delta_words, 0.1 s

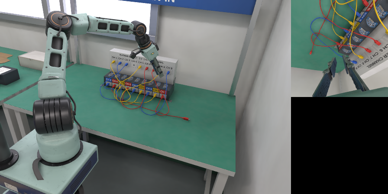R 103 480 1099, 45 86 22, -42 -1 91, 26. Base. Camera 674, 3 50 86, 100 -6 0

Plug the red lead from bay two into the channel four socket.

R right 26 down 2 near 30 cw 9 B500500500
